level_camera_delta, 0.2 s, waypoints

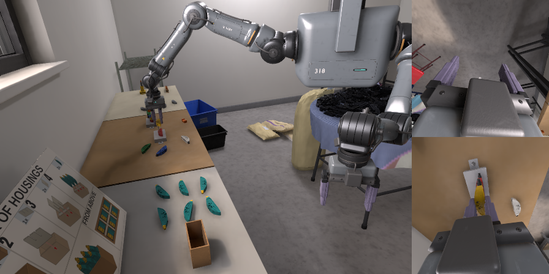R -280 441 1211, 0 100 0, 98 0 21, 22. L 326 459 537, 0 100 0, -95 0 31, 94. Base. Camera 532, -4 41 91, 100 8 0

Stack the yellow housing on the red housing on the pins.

R500530500500500500496 L500500500 B500500500
